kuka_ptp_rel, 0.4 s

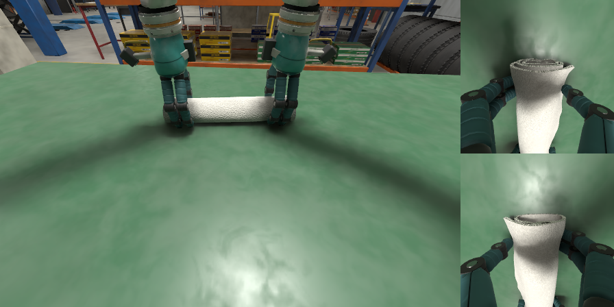R joints 78 36 -69 74 -104 78 49, 556 -96 842, 9 7 -99, -99 -6 -9, 73, tips 0 -48 145, 12 43 147, -12 41 146. L joints 95 39 -99 77 -84 60 59, 547 98 841, 9 -5 -99, 99 4 9, 72, tips 0 48 146, 12 -42 146, -12 -41 147. Torso joints 479. Base. Head 0 43. Camera 191 0 1039, 73 0 -68, 0 -100 0

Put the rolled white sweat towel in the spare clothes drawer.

R: PTP_REL {A1 0.26, A2 -0.66, A3 0.19, A4 -1.80, A5 1.18, A6 0.78, A7 -1.29}
R: GRIP(59.6)
R: SET_thumb({thumb_x 0.0, thumb_y 5.5, thumb_z 0.0})
R: SET_index({index_x 0.0, index_y -5.4, index_z 0.0})
R: SET_middle({middle_x 0.0, middle_y -5.3, middle_z 0.0})
L: PTP_REL {A1 -0.26, A2 -0.64, A3 0.57, A4 -1.80, A5 1.75, A6 1.43, A7 -1.80}
L: GRIP(59.0)
L: SET_thumb({thumb_x 0.0, thumb_y -5.4, thumb_z 0.0})
L: SET_index({index_x 0.0, index_y 5.2, index_z 0.0})
L: SET_middle({middle_x 0.0, middle_y 5.4, middle_z 0.0})
